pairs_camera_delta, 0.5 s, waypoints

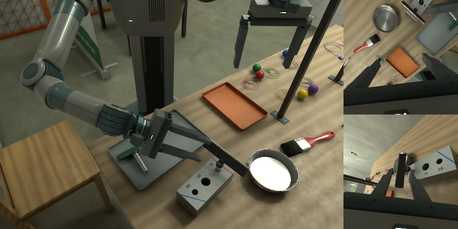R 85 99 713, 92 32 22, -39 84 37, 52. L 248 -143 686, -1 68 73, -100 -1 -1, 128. Camera 721, 1 -69 -73

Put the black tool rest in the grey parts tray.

R: position x=+46 y=+9 z=+29 rotation rx=+0.0 ry=-0.4 rz=-0.3 | L: position x=+1 y=+0 z=+0 rotation rx=-0.1 ry=+0.0 rz=+0.0
